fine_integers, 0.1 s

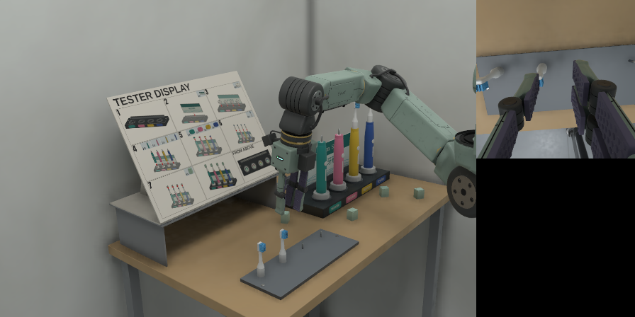R 556 233 991, 17 -2 -99, -8 -100 1, 32. Base. Camera -83 1053 1442, 66 -69 -31, -73 -68 -4
55625,23330,99121,31154,-1270,2684,3185,0,0,0

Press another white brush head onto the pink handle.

55194,25434,97321,31231,-1294,2715,3185,1,-4,-1
